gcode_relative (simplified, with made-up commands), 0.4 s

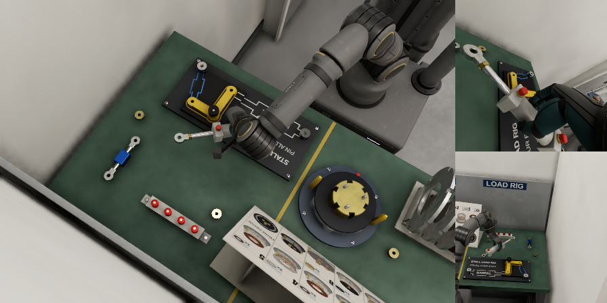R 425 -223 113, 0 0 -100, -72 -69 0, 25, tips 13 20 104, 19 57 105, 4 58 105. Base. Camera 791 -61 1066, -30 -14 -94, -53 85 4

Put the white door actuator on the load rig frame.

G91 G1 X0.1 Y-2.0 Z-0.5 A0.0 B0.0 C0.0 S9.8
M100 (base) 0.2 15.6 0.0
